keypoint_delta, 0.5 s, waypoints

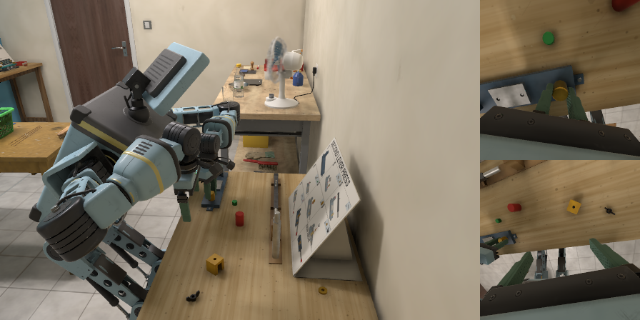R -140 519 827, 2 98 19, -9 19 -98, 110. L -118 689 1150, 0 100 0, -50 0 -87, 27. Base. Camera 732, 0 43 90, 100 1 0

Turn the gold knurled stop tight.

R500500500 L502500498489501543516500462 B500500500
